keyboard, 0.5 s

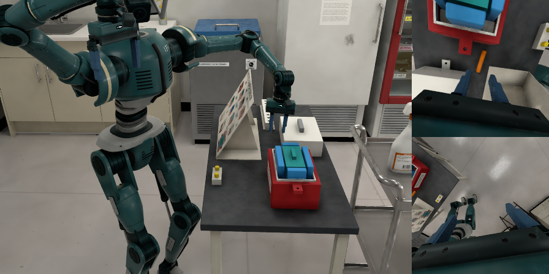R -225 309 976, 0 100 0, -63 0 -78, 110. L 271 727 1462, -9 99 -9, -99 -8 13, 40. Base. Camera 880, -1 46 89, 100 2 0

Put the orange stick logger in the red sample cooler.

L> a11 f71 w7
